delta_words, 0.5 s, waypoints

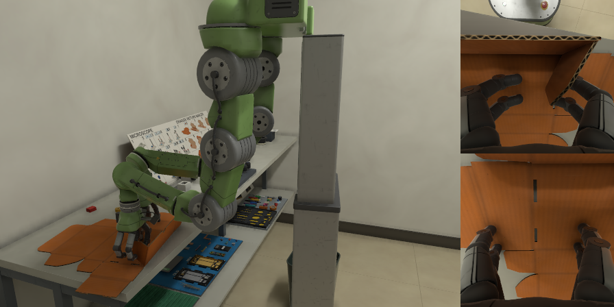R -318 581 1200, -1 100 0, -21 0 -98, 126, tips 19 -75 146, 18 74 147, -18 74 147, -18 -74 147. L -308 580 1013, 0 100 0, -25 0 -97, 45, tips 19 31 131, 18 -30 131, -18 -30 131, -18 30 131. Base. Camera 596, 0 25 97, 100 2 0

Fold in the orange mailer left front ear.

R right 5 down 18 tipaway 0 close 8t499515504i500487504m500495502r500507502 L right 29 down 6 away 22 ccw 5 close 1t500498499i500500500m500500500r500500500 B500500500
